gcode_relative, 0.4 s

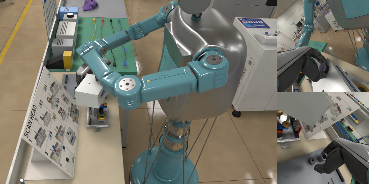R 496 -224 868, 0 0 -100, 89 45 0, 26, tips 15 18 125, 15 75 125, 6 44 74. L 413 -76 1023, 0 0 -100, 47 88 0, 23, tips 1 -27 122, 24 -61 124, 9 -69 126. Base. Camera 478 917 1775, -19 -74 -64, -98 17 9

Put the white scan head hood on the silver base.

T1 G91 G1 X0.0 Y0.0 Z0.0 A0.0 B0.0 C0.0 S26.2
T2 G91 G1 X0.0 Y-0.1 Z-1.3 A0.0 B0.0 C0.0 S8.5
T2 M100 (thumb) 0.3 4.8 4.7
T2 M100 (index) -0.5 1.6 -1.5
T2 M100 (middle) 0.2 -4.6 3.9
